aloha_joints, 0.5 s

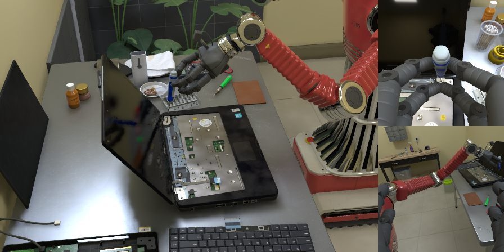R joints 78 36 2 130 116 -76 102, 393 -113 1068, 6 99 -12, 99 -8 -13, 126, tips 18 -74 147, 18 74 147, -18 74 147, -18 -74 147. L joints 87 44 -27 84 42 -80 106, 801 435 897, 81 7 -59, 6 -100 -4, 12, tips 18 14 145, 18 -15 146, -18 -5 145, -18 4 145. Torso joints 150. Camera 861 1524 1582, -6 -80 -60, -100 10 -3
[1.516, 0.772, -0.478, 1.463, 0.737, -1.401, 1.843, 0.10, 0.018, 0.014, 0.145, 0.018, -0.015, 0.146, -0.018, -0.005, 0.145, -0.018, 0.004, 0.145, 1.361, 0.622, 0.030, 2.269, 2.033, -1.332, 1.773, 1.00, 0.018, -0.074, 0.147, 0.018, 0.074, 0.147, -0.018, 0.074, 0.147, -0.018, -0.074, 0.147, 0.150]

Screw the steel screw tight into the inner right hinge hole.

[1.592, 0.784, -0.422, 1.179, 1.145, -1.380, 1.147, 0.00, 0.019, -0.018, 0.126, 0.019, 0.032, 0.111, -0.018, 0.037, 0.109, -0.018, -0.038, 0.109, 1.362, 0.622, 0.028, 2.268, 2.032, -1.332, 1.773, 1.00, 0.018, -0.074, 0.147, 0.018, 0.074, 0.147, -0.018, 0.074, 0.147, -0.018, -0.074, 0.147, 0.149]
